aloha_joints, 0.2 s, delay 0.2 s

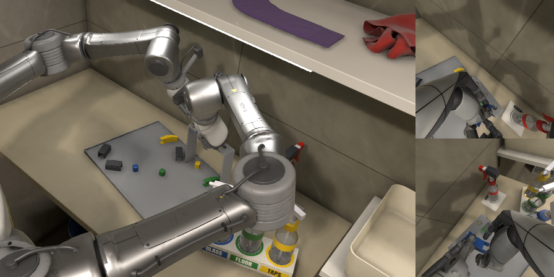R joints 95 38 -80 81 -95 66 -35, 687 66 241, 18 74 -65, 40 -66 -63, 22, tips 14 24 134, 16 77 135, 7 47 81, -10 43 72. L joints 74 49 -51 88 -111 82 -46, 717 83 261, 28 -71 -65, -40 -70 59, 0, tips 17 -40 134, 17 -62 136, 7 -47 72, -11 -45 64. Torso joints 714. Base. Camera 29 -606 976, 55 55 -63, 76 -65 10
[1.299, 0.853, -0.891, 1.542, -1.938, 1.425, -0.802, 0.00, 0.017, -0.040, 0.134, 0.017, -0.062, 0.136, 0.007, -0.047, 0.072, -0.011, -0.045, 0.064, 1.655, 0.657, -1.402, 1.420, -1.665, 1.156, -0.608, 0.21, 0.014, 0.024, 0.134, 0.016, 0.077, 0.135, 0.007, 0.047, 0.081, -0.010, 0.043, 0.072, 0.714, 0.000, 0.000, 0.000]

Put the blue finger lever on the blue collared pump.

[1.299, 0.853, -0.891, 1.542, -1.937, 1.425, -0.803, 0.00, 0.017, -0.045, 0.133, 0.018, -0.056, 0.134, 0.007, -0.047, 0.072, -0.011, -0.045, 0.064, 1.656, 0.658, -1.402, 1.421, -1.665, 1.156, -0.607, 0.15, 0.014, 0.028, 0.134, 0.016, 0.072, 0.135, 0.007, 0.047, 0.080, -0.011, 0.043, 0.071, 0.714, 0.000, 0.000, 0.000]
